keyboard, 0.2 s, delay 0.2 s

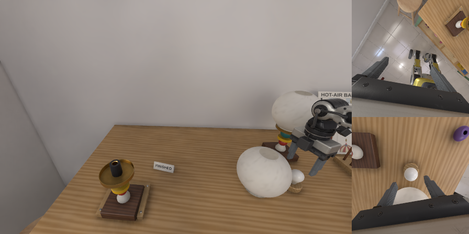R 438 399 392, 0 100 -1, 29 -1 -96, 70. L -340 156 13, 0 100 0, 90 0 44, 110. Base. Camera 514, 0 48 88, 100 0 0

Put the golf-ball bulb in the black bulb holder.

-
